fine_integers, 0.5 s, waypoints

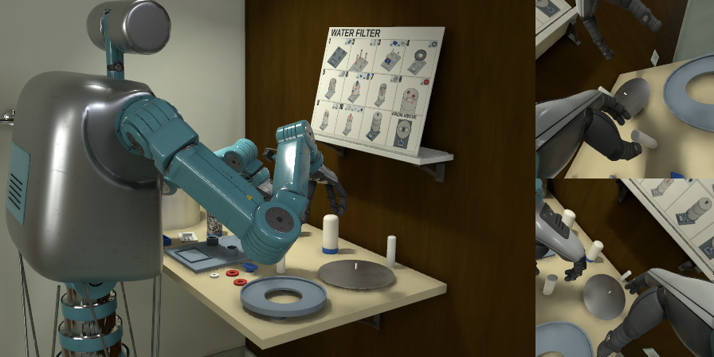R 491 -241 195, 0 0 -100, 98 17 0, 96, tips 15 -12 123, 21 106 124, 4 106 125. L 476 -93 114, 0 0 -100, -81 58 0, 44, tips 15 -17 125, 24 -77 125, 7 -76 125. Base. Camera -384 -1378 618, 52 82 -23, 84 -54 1
49131,-24100,19541,20169,24061,-73,9600,1505,-1201,12308,2120,10563,12425,407,10633,12533,47639,-9287,11355,14387,-27904,-14,4406,1478,-1728,12460,2433,-7654,12512,652,-7614,12507,0,0,0

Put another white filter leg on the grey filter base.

49095,-24108,19533,20170,24061,-71,9600,1501,-1199,12308,2123,10560,12426,403,10630,12534,47717,-9069,10159,14408,-27893,30,3761,1478,-2278,12460,2333,-7304,12512,652,-7264,12507,12,-41,4
